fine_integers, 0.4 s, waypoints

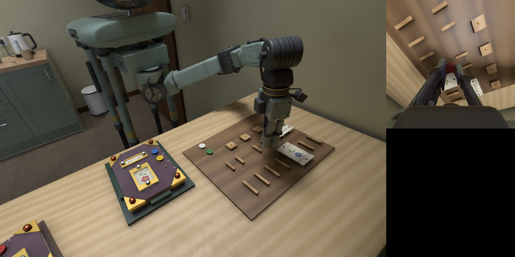R 775 60 941, 1 1 -100, -85 53 0, 20. Base. Camera 1003 -375 1324, -66 48 -58, 64 76 -10
77461,5980,94138,-15182,27375,50,1984,0,0,0

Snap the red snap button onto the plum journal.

69303,-6731,94031,-9037,30120,-52,0,20,-4,3
